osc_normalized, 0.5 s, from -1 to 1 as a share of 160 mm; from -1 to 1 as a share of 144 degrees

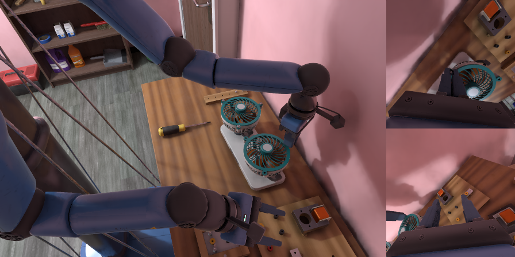R 469 -257 186, 79 -8 -61, -35 -86 -36, 51. L 598 -12 147, 0 0 -100, -78 -63 0, 8. Base. Camera 319 -440 768, 1 64 -76, 99 -11 -8

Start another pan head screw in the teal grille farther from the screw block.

[0.000, 0.000, 0.000, 0.000, 0.000, 0.000, -0.08, -0.003, 0.003, -0.030, 0.000, 0.000, 0.000, 1.00, 0.000, 0.000, 0.000]
